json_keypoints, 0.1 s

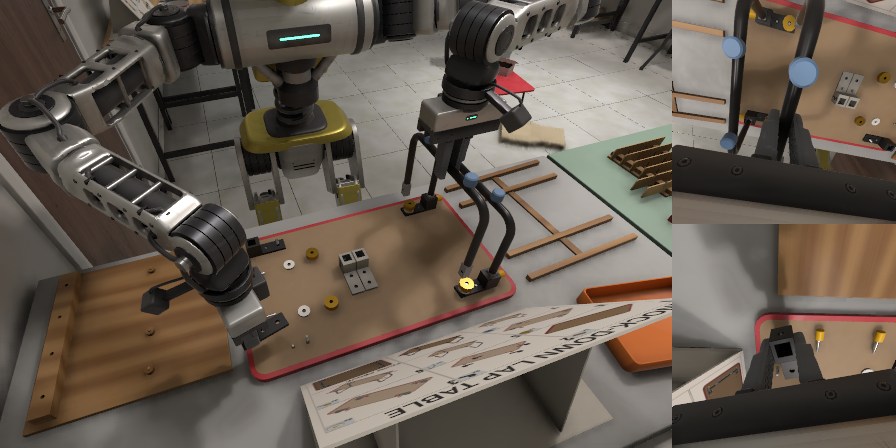R 520 -190 88, 0 0 -100, -95 -31 0, 24. L 396 175 217, 0 0 -100, 6 -100 0, 13. Base. Camera 813 -124 591, -67 17 -72, 27 96 -2
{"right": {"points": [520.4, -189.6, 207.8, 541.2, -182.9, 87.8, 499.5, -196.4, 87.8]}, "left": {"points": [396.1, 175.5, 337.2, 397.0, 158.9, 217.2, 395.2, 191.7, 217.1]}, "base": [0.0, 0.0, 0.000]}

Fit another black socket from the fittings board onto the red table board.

{"right": {"points": [525.8, -160.9, 204.8, 535.8, -159.8, 84.8, 515.7, -162.2, 84.8]}, "left": {"points": [396.1, 175.6, 337.4, 396.6, 165.4, 217.4, 395.5, 185.3, 217.4]}}
